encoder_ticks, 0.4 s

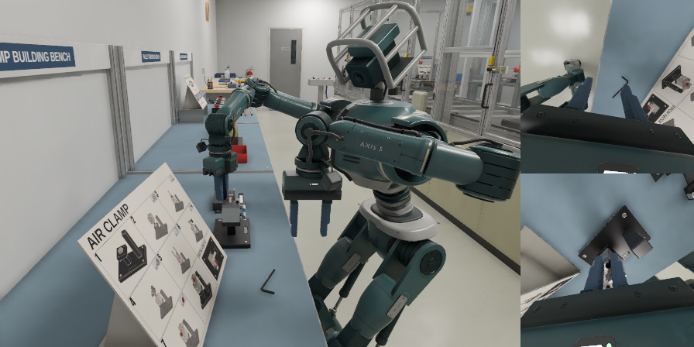R joints 112 10 -115 78 -63 76 104, 499 -22 129, -1 1 -100, -70 -71 0, 14. L joints 118 76 -104 114 101 -100 -64, 382 358 180, 1 0 -100, 98 -21 1, 50. Torso joints 337. Base. Camera 661 1001 517, -25 -92 -30, -97 26 0
3324,2167,744,2939,1332,2914,3231,14,3395,2909,868,3341,3202,916,1316,50,337,0,0,2048

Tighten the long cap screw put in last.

3288,2167,797,2920,1288,2953,2834,14,3395,2909,869,3341,3202,915,1316,50,337,0,0,2048
